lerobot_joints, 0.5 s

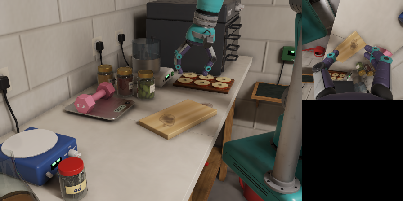R joints -78 2 87 -36 97 -26, 154 333 1132, 14 15 -98, 24 95 18, 57, tips 0 -39 122, 10 33 123, -10 33 123. Torso joints 510. Camera -514 704 1372, 86 -32 -40, -36 -93 -1
{"j1.pos": -78.2, "j2.pos": 2.4, "j3.pos": 86.7, "j4.pos": -35.7, "j5.pos": 97.3, "j6.pos": -26.2, "grip.pos": 54, "thumb_x.pos": 0.0, "thumb_y.pos": -38.9, "thumb_z.pos": 122.3, "index_x.pos": 9.7, "index_y.pos": 33.0, "index_z.pos": 123.1, "middle_x.pos": -9.7, "middle_y.pos": 33.0, "middle_z.pos": 123.1, "t1.pos": 509.8}

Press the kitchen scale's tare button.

{"j1.pos": -64.8, "j2.pos": 9.8, "j3.pos": 87.0, "j4.pos": -28.5, "j5.pos": 75.1, "j6.pos": -19.2, "grip.pos": 37, "thumb_x.pos": 0.0, "thumb_y.pos": -24.1, "thumb_z.pos": 121.2, "index_x.pos": 9.7, "index_y.pos": 23.5, "index_z.pos": 122.0, "middle_x.pos": -9.7, "middle_y.pos": 23.5, "middle_z.pos": 122.0, "t1.pos": 509.8}
